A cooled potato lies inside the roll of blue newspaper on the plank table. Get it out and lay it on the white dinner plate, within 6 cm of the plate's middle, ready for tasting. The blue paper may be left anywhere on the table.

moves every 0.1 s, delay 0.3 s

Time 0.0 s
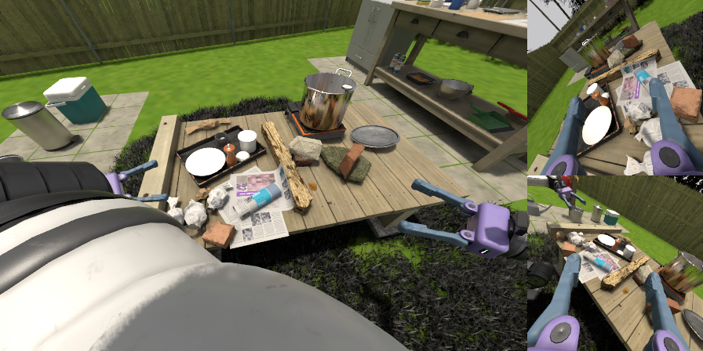C551 R577584298424522561559487579100e598611197 L425606332583522551543534416100e411603231

hold
L505505500498499502500
L514512500494498504500
L523519499490496506500
L528524498487495508500
L530526498486495509500
L530527499486495510500
L530527498486494510500
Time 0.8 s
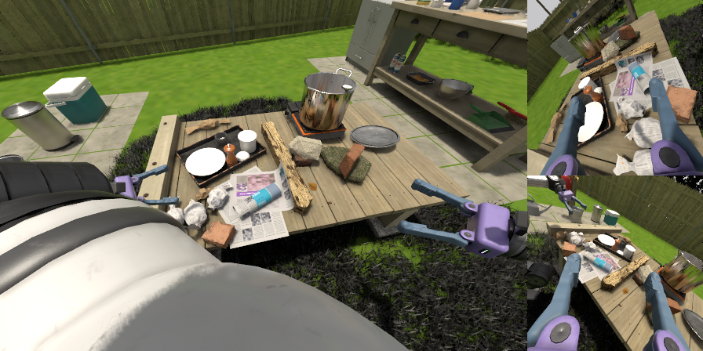C551 R577584298424522561559487579100e598611197 L433612332579534552544528415100e413603228

L530526498487494509500e510505500
L530526498487495509500e512509505
L530527499486495509500
L528528500486495510500
L525530501486495510500
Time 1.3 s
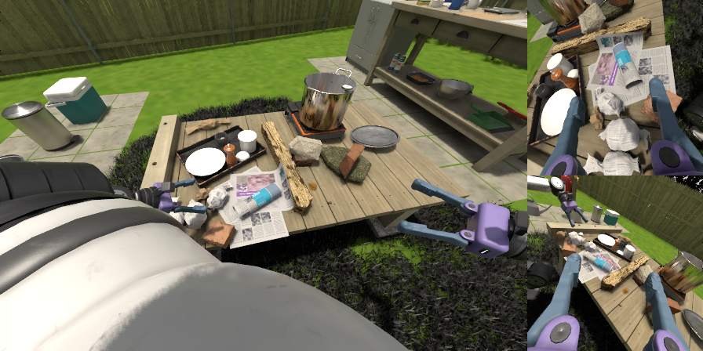C551 R577584298424522561559487579100e598611197 L452628331564562546550512414100e418604226

L524533504489495508500
L523537507492497506500e514513516
L519534507494498504500e508509515
L513527506496499502500
L507516504
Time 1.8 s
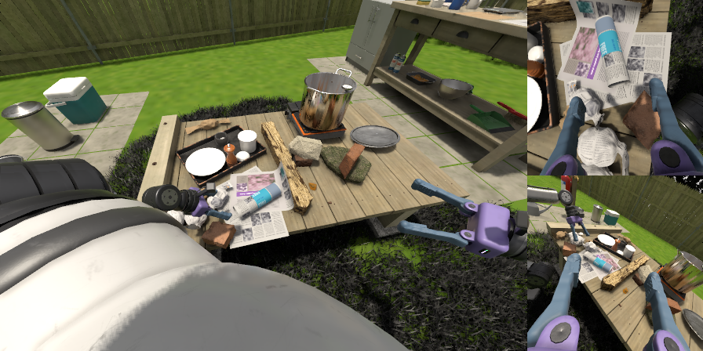C551 R577584298424522561559487579100e598610197 L465644332550578536556502417100e426610232

L502506502500500501500
hold
hold
L501501501500500500494
L506510504
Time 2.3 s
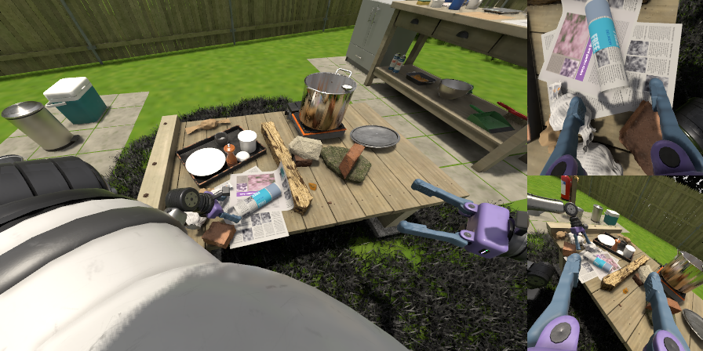C551 R577584298424522561559487579100e598611197 L470654334547582533557500418100e429614238

L511519509500499499490
L513525511
L514526511
L513523509
L511519508500500500460
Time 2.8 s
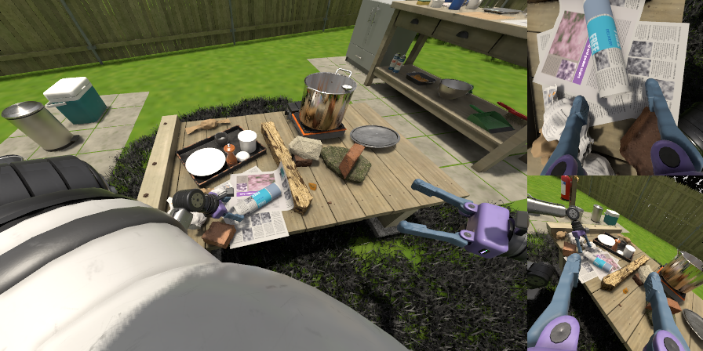C551 R577584298424522561559487579100e598611197 L473660337547582533558500418090e431615239

L508514506500500500460
L505509503500500500460
L503504501500500500490
L501501501500500501490
L500500500500500500490
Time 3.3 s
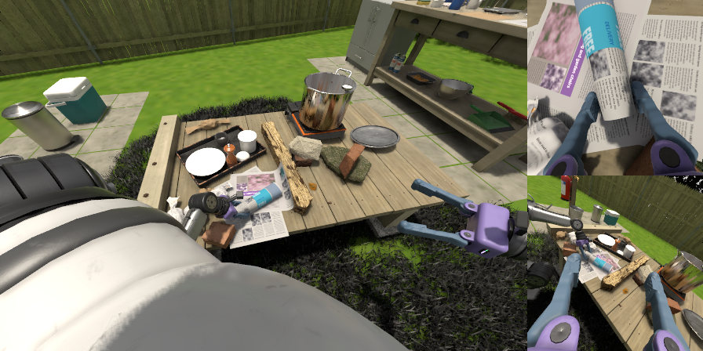C551 R577584298424522561559487579100e598611197 L479671341547582533558499418042e437618245

L500500500500500500490
L499501500500500500490
L500500500500500500490
L500500500500500500490
L500500500500500500490
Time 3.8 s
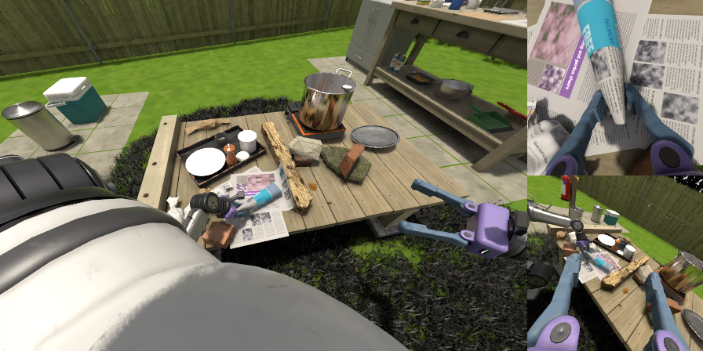C551 R577584298424522561559487579100e598611197 L480671342547582533558500418027e437618245

L500500500500500500492
L499500500500500500492
hold
L500500500500500500495
hold
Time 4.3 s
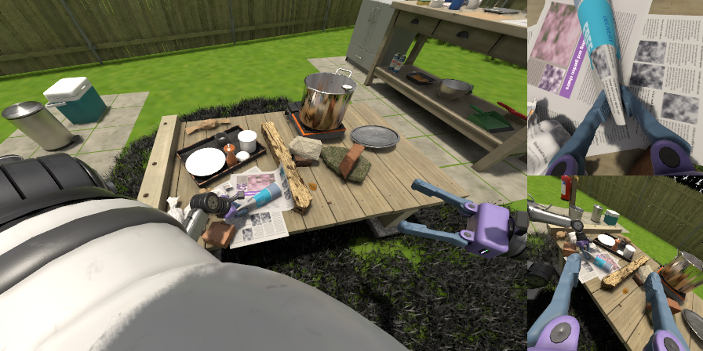C551 R577584298424522561559487579100e598611197 L480671342547582533558500418005e437618245

hold
L500499500499500501500
L501491500497500504500
L501481501496501506500e500503509
L501475501495501508500e501504513
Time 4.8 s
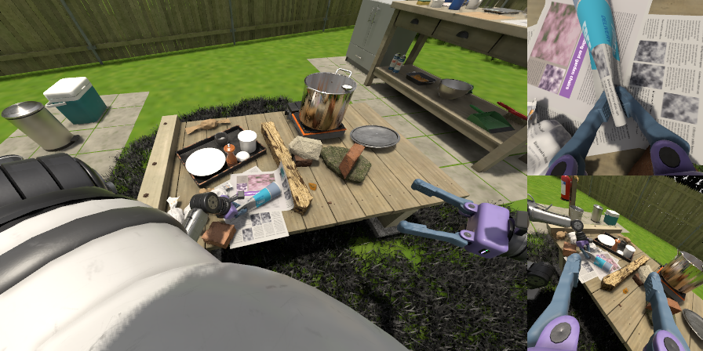C551 R577584298424522561559487579100e598611197 L480671342547582533558500418001e437618245

L501474501494500509500e504505517
L502473501494500509500
L501473501494500508500
L501470501494500507500
L501467501495500507500
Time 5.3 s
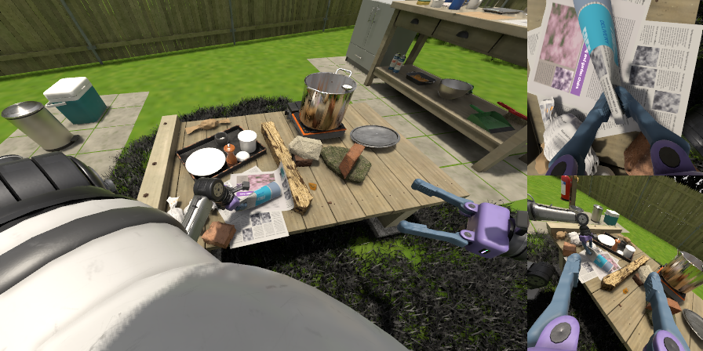C551 R577584298424522561559487579100e598611197 L480660342535590525557500418001e439620251

L501466501496500507500
L501467501496500506500e506502529
L501472501496500505500e505501527
L501479501496500504500
L501489500
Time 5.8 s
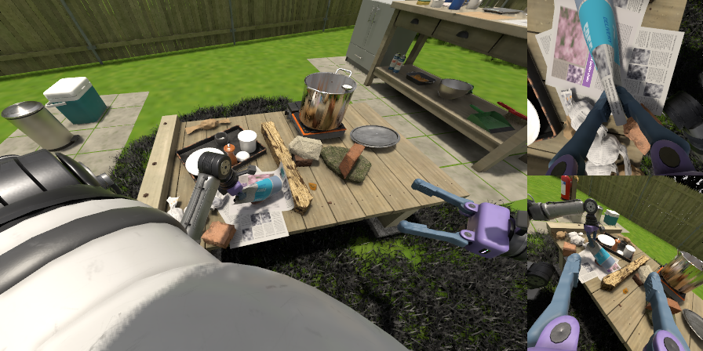C551 R577584298424522561559487579100e598611197 L481642342522596517558501418001e443622263

L500497500
L500500500
hold
hold
hold
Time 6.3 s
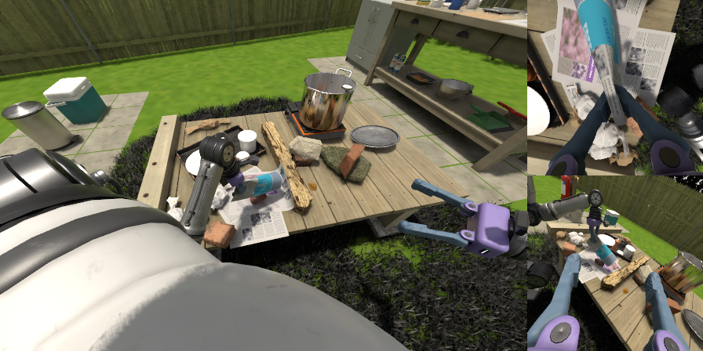C551 R577584298424522561559487579100e598610197 L481634343518598513558500418001e446622272

hold
L498501514502496498500
L495503528505492495500
L493504538507489493500
L492505543508487493500e504499511
L492508543508486493500
L492511540508486492500
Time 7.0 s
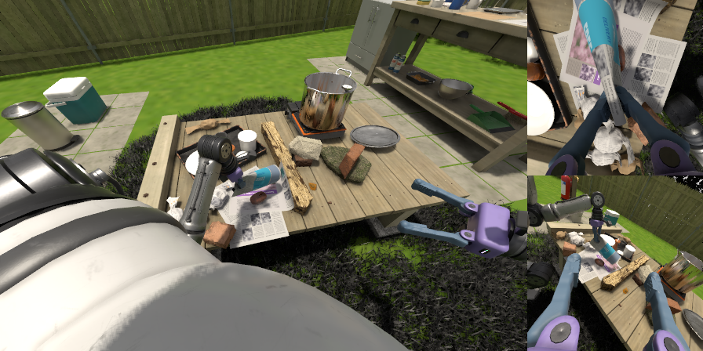C551 R577584298424522561559487579100e598610197 L479635351522596519564501423001e447622274

L494518534508489493500
L495527527507492495500
L497536517505495496500e499501491
L498542508504498497500e496501488
L499544503504500498500e497501487
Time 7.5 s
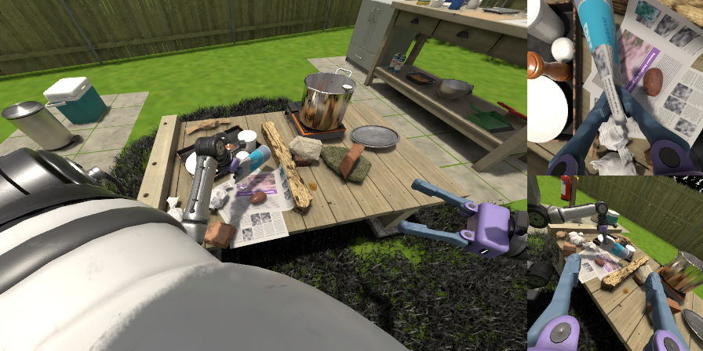C551 R577584298424522561559487579100e598611197 L476642372528589537580500440001e450622278

L500542500504500498500e498501488
L500535499e498500491
L500526499502500499540
L500513500501500500540
L500504499500500500540
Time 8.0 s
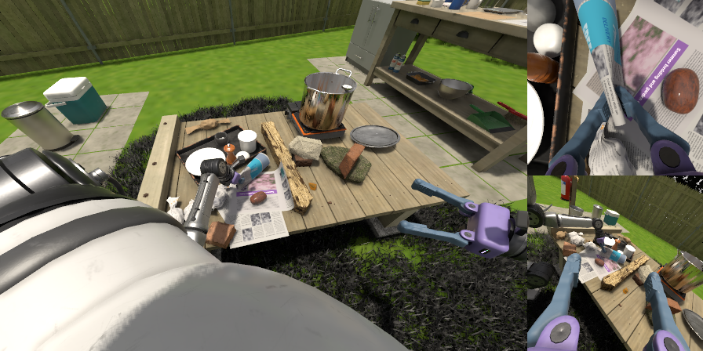C551 R577584298424522561559487579100e598610197 L475666376531584543582499442001e449622272

L500500500500500500540
L500500500500500500540
L500500500500500500526
hold
hold
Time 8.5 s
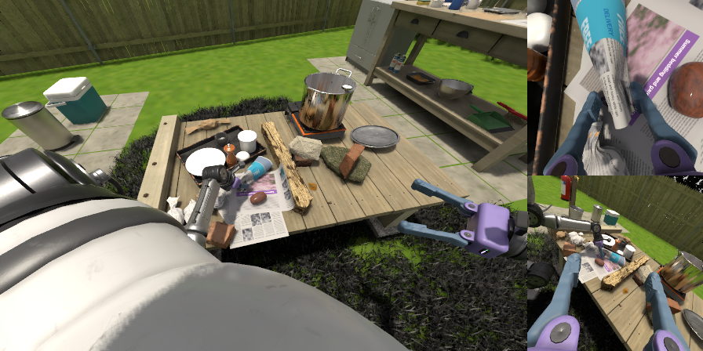C551 R577584298424522561559487579100e598611197 L475670376532584544582500442051e449622271

hold
hold
hold
hold
L496489494500500500504
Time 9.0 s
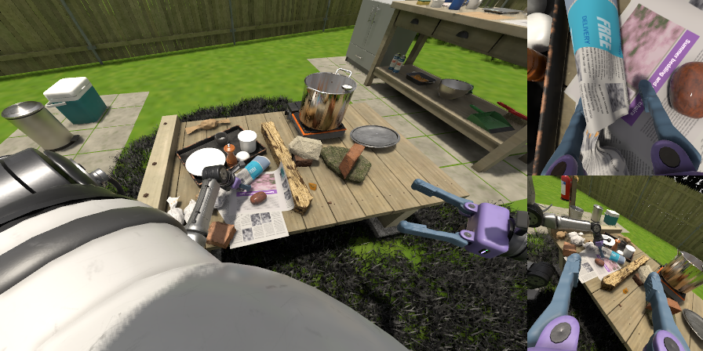C551 R577584298424522561559487579100e598611197 L475670376532584544582500442072e449622271

L490477486500500500509
L486468480
L486464477500500500505
L492467475500502500500e489499481
L500474474500506500497
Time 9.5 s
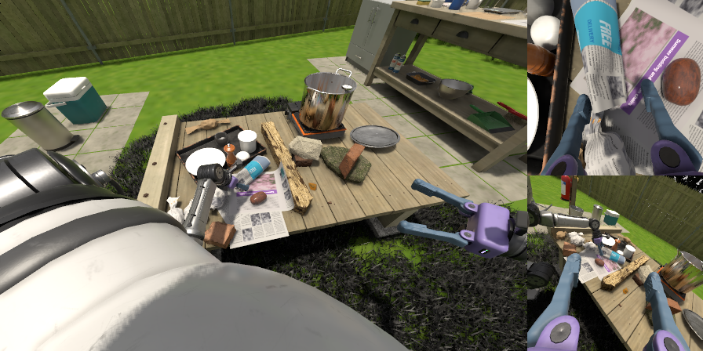C551 R577584298424522561559487579100e598611197 L471661370532584544582500442081e447622266

L514489476501511499500
L526502479501515499493
L530509480501516499500
L530510481501516499500
L524509485501512499500e495499496
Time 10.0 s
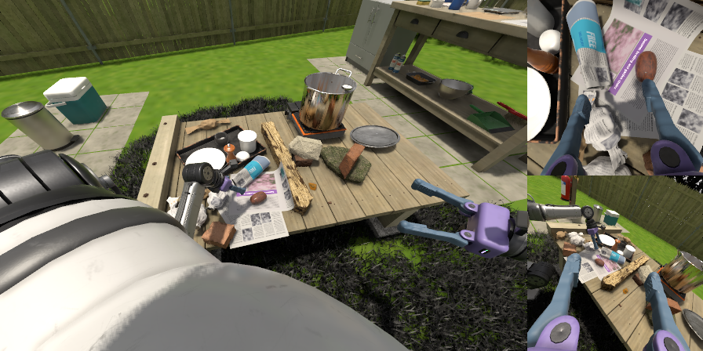C551 R577584298424522561559487579100e598611197 L473650358537583541574500433076e443621258

L517506490500508499500
L508503495500505499500
L502501499
L500500500500500500500
L500500500
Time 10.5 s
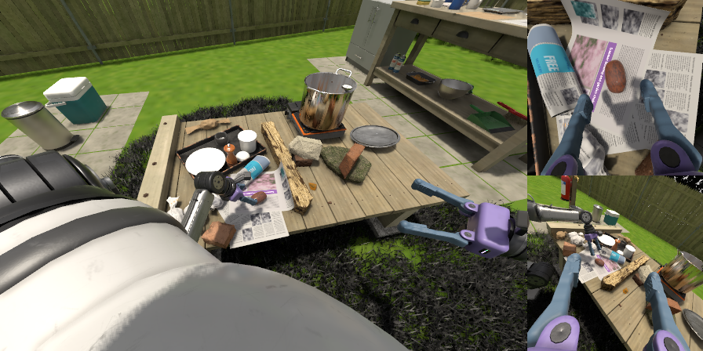C551 R577584298424522561559487579100e598611197 L486654350547582533557500418076e442621255

hold
L500502501500500500496
L504509504500502500500
L509518507500504500494
L512522509500505500500
L512522509500504500500
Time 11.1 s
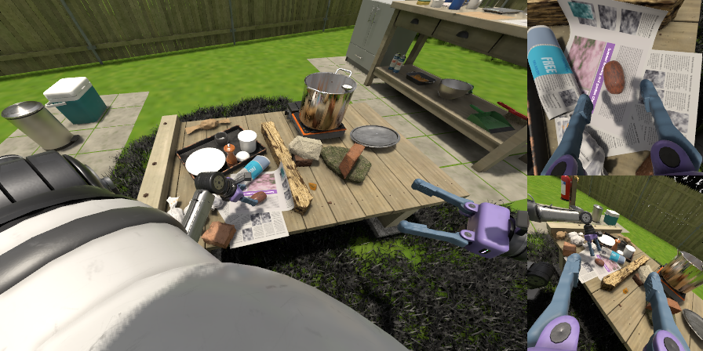C551 R577584298424522561559487579100e598610197 L486655350547582533556500417076e441621255

L512521508500502500500
L511519507500501500500
L510517506
L508514504
L505507502
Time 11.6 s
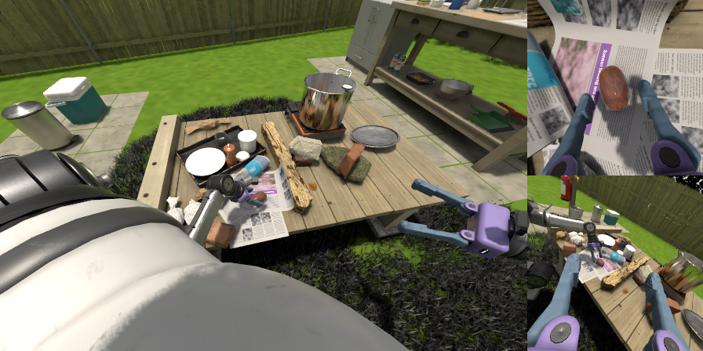C551 R577584298424522561559487579100e598610197 L493667355549582529551500414070e444622261

hold
L500500500
L499500500500500500475
hold
L500500500
hold
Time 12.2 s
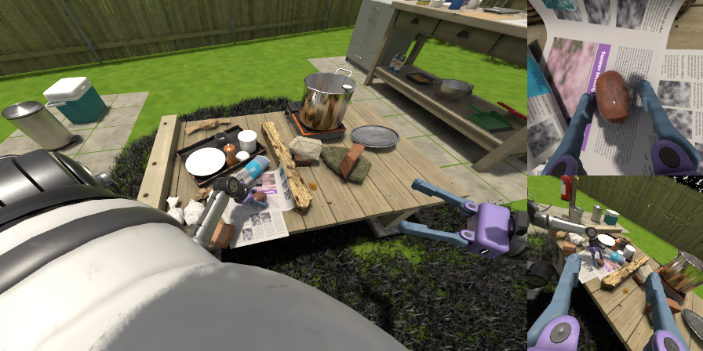C551 R577584298424522561559487579100e598610197 L496672356549582529551500414070e446622263

hold
hold
L500500500500500500497
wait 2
L499485500500498499500
L498470501500496499500e500499496
L497458503501494499500e502499497
L495452506501492498500e504500500
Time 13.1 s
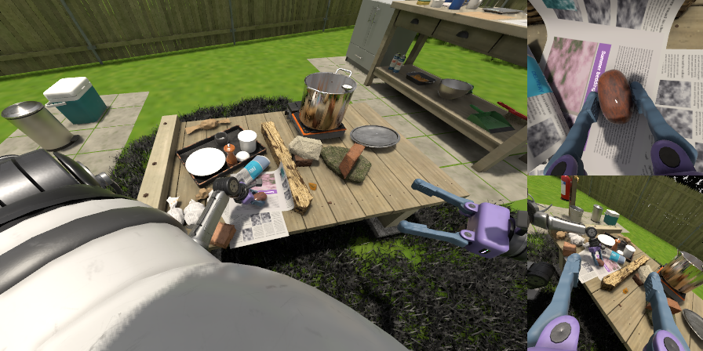C551 R577584298424522561559487579100e598610197 L496672356549582529551500414047e446622263

L487454512501490498500
L477463519501488499500
L467476526500486499500
L461488531500485500500
L458496533500486500500e494500520
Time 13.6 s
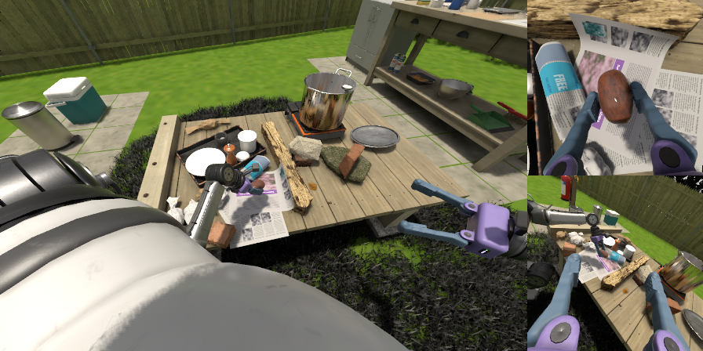C551 R577584298424522561559487579100e598611197 L492650359547580537562500421047e448622263

L458499533500486500500e492499521
L457500533500486501500e493499521
L458500533500486501500e495498522
L458500532500486500500e495497523
L457500532500486500500e494497523
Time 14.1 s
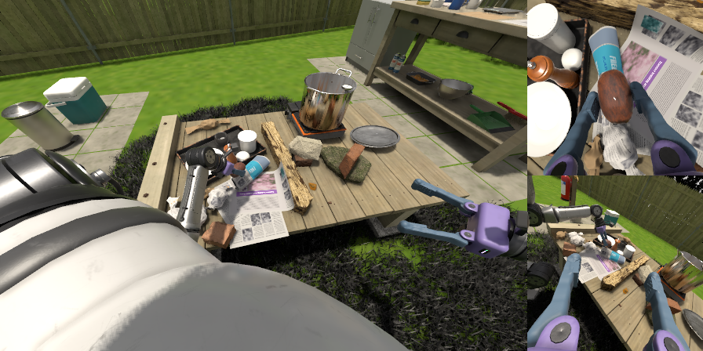C551 R577584298424522561559487579100e598610197 L471643376537580548580499440047e446622273

L457500532501486501500e496496525
L458502532501485501500e508494527
L460508531500485501500e510493527
L463516528499486501500e502493524
L469524523499489501500
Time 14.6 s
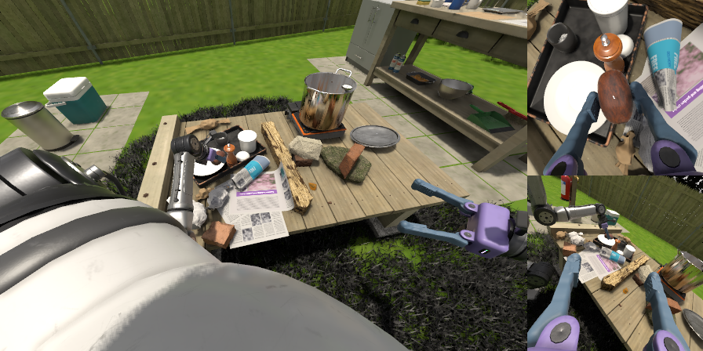C551 R577584298424522561559487579100e598611197 L448643394522580556593499464047e443620286

L477529517498492501500
L485528510498495501500
L491522506499497501500
L496513502
hold
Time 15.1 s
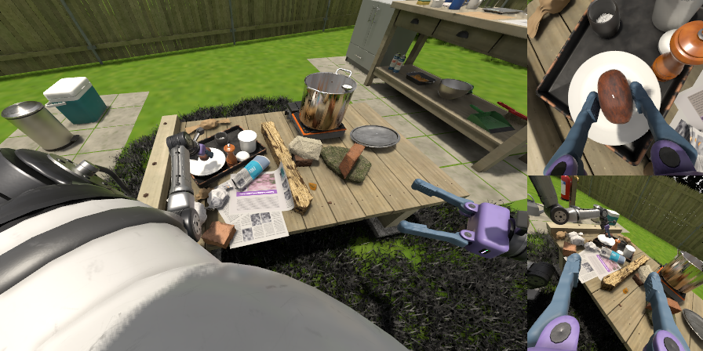C551 R577584298424522561559487579100e598610197 L429653408509582557599499486047e444616299

hold
hold
L501508501500499500500
L502515502
L502516501
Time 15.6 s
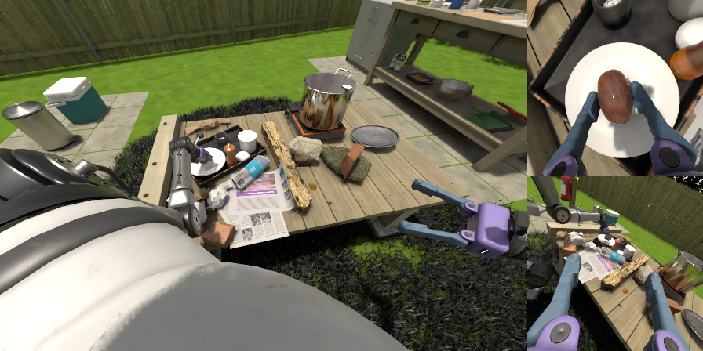C551 R577584298424522561559487579100e598610197 L427660410507582557599500489047e444616301

L501512501
L501509500
L500507500
hold
L500501500
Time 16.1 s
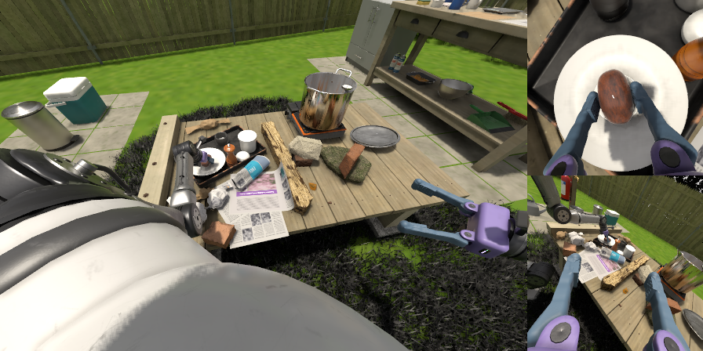C551 R577584298424522561559487579100e598610197 L427666410506582557599500489047e444615302

hold
hold
L500500500500500500515
hold
hold
hold
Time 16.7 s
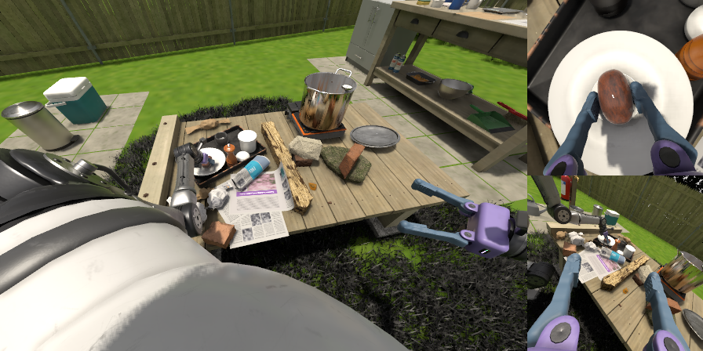C551 R577584298424522561559487579100e598610197 L428668410506582557599500489047e444615302

L500494497500500500503
L499483492
L499472487500500500505
L499463483
L498459480500500500511e511504488
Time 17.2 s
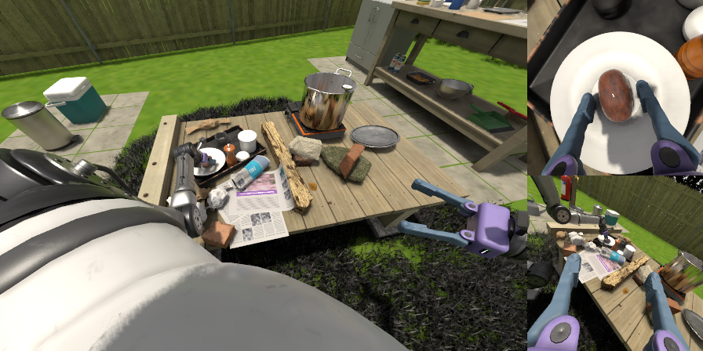C551 R577584298424522561559487579100e598610197 L428666409506582557599500489065e445616301

L497458478
L498460477500501500513e512502493
L497463477e515501496
L498469480499500500506
L498477485
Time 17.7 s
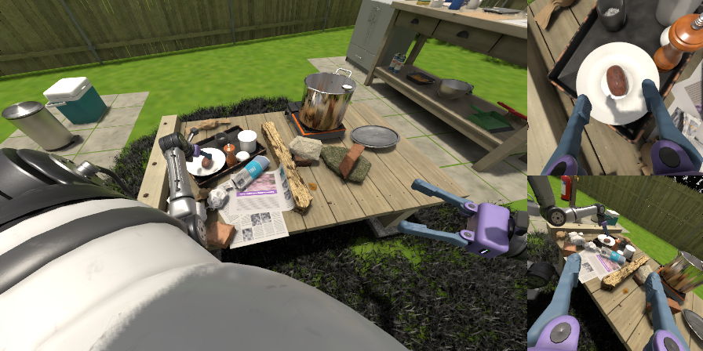C551 R577584298424522561559487579100e598611197 L426645399506582557599500489086e448618294

L499487491
L500495497
hold
hold
hold
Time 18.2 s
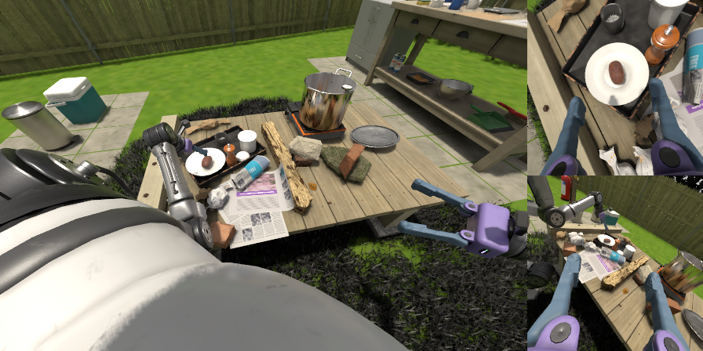C551 R577584298424522561559487579100e598611197 L425632391506582557599500489100e453619292

hold
hold
hold
hold
hold
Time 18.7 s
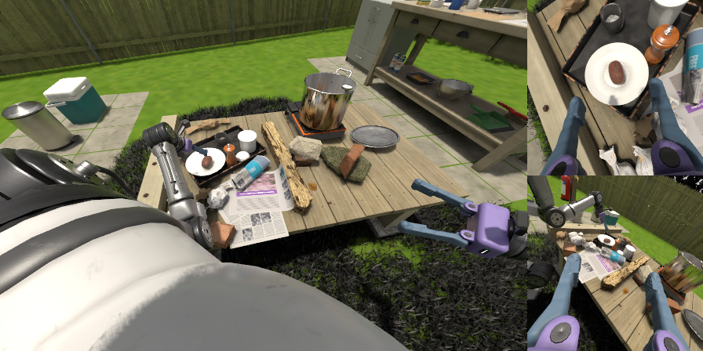C551 R577584298424522561559487579100e598611197 L425632391506582557599500489100e453619292

hold
hold
hold
hold
hold
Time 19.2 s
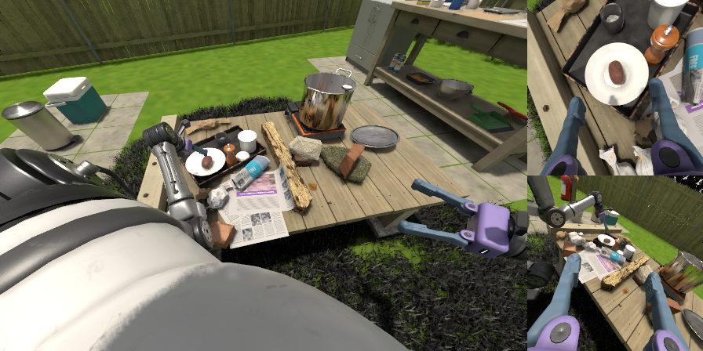C551 R577584298424522561559487579100e598611197 L425632391506582557599500489100e453619292

done
